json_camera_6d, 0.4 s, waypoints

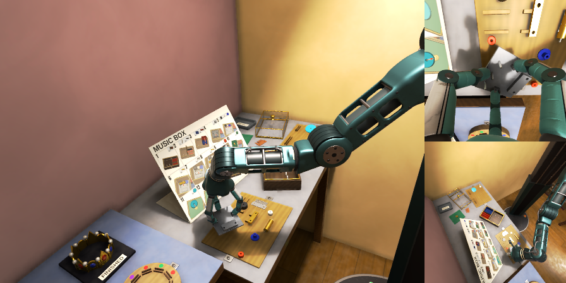R 29 226 948, 9 87 48, 43 40 -81, 50, tips 0 -18 148, 36 21 152, -35 20 152. Base. Camera 734, -10 -87 -48
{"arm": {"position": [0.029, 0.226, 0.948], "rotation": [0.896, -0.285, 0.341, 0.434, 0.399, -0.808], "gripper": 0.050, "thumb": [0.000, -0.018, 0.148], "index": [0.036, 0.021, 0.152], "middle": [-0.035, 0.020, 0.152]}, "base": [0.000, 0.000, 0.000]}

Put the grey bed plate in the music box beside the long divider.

{"arm": {"position": [0.050, 0.202, 0.965], "rotation": [0.988, -0.036, -0.148, -0.112, 0.486, -0.867], "gripper": 0.035, "thumb": [0.000, -0.018, 0.148], "index": [0.019, 0.011, 0.147], "middle": [-0.017, 0.010, 0.147]}, "base": [0.000, 0.000, 0.000]}
